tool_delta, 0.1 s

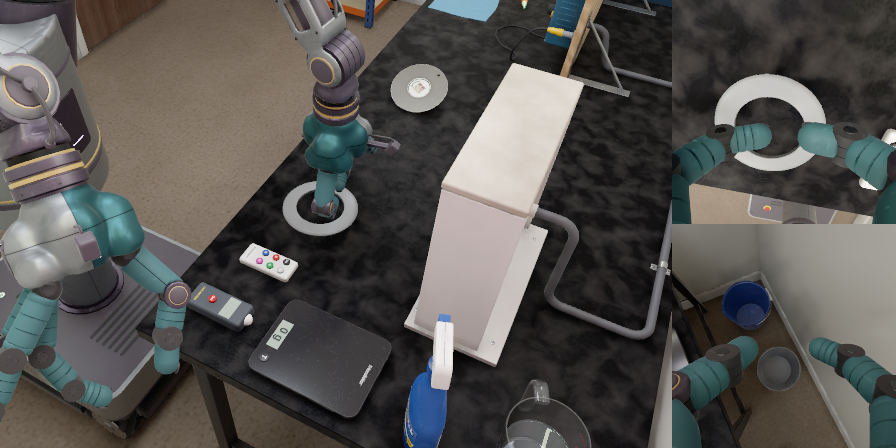R -243 666 355, 31 77 -55, -81 -8 -58, 56, tips 0 -44 232, 37 164 207, 0 40 234, -37 164 207. L 15 899 891, 2 100 5, -29 6 -96, 26, tips 0 29 208, 37 -157 213, 0 -25 211, -37 -162 208. Camera 973, 1 74 67, 100 -2 0

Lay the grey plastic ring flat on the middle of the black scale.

R500500500500500500501t500500500i500499500m500501500r500500500 L487477515500501496521t500511502i500494494m500489500r500498498
